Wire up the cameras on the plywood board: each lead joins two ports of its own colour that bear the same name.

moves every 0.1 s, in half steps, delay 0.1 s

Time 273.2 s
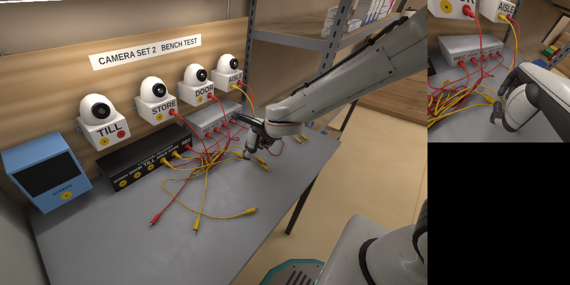C539 R529625391474596508528500596007t524547655i525587657m509562606r486557594l470555585e591493299

hold
R496502499
R484506497500496500500
R471510497
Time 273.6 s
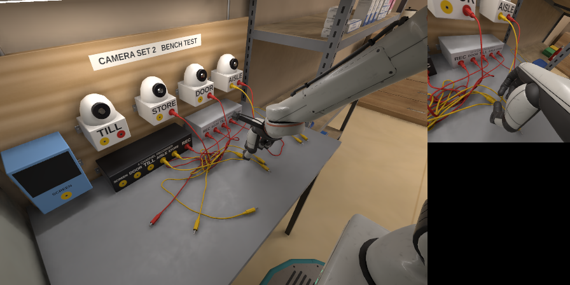C539 R529626391473596507527500596007t524547655i525587657m509562606r486557594l470555585e591493299

R467512496500496500500
R471514497500496500500
R486516501
R498518506
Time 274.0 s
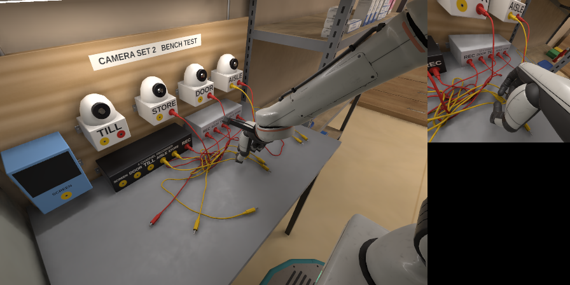C539 R522629391474596506524500597007t524547655i525587657m509562606r486557594l470555585e587494302

R502510507
hold
hold
hold
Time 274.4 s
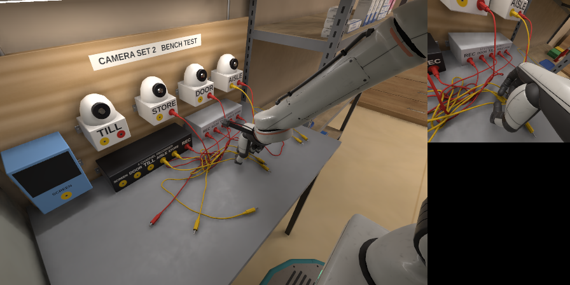C539 R522631392474596506524500597007t524547655i525587657m509562606r486557594l470555585e585495304

hold
hold
R503500500
hold
hold
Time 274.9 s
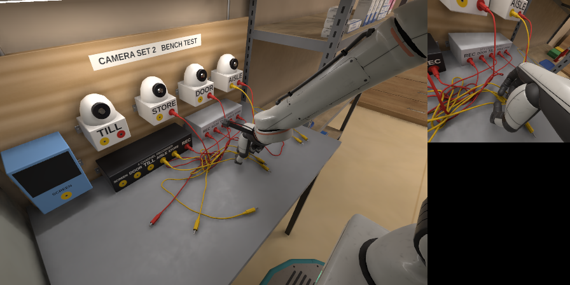C539 R522631392474596506524500597007t524547655i525587657m509562606r486557594l470555585e585495304

R503504503
R503510505
R502514507
R504516508
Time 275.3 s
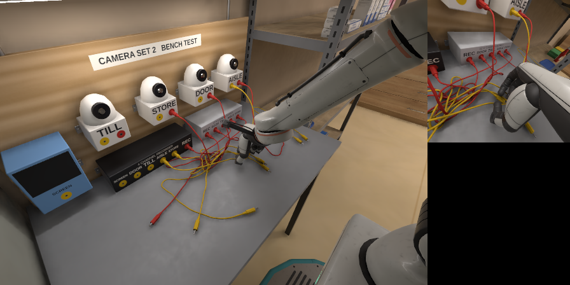C539 R522632392474596506524500597006t524547655i525587657m509562606r486557594l470555585e584495305

R505516509
R504512511
R504508508
hold
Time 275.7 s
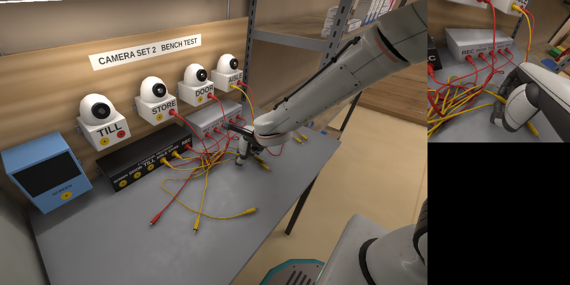C539 R523636395474596506524500597006t524547655i525587657m509562606r486557594l470555585e582496309

hold
hold
hold
Rt500500499
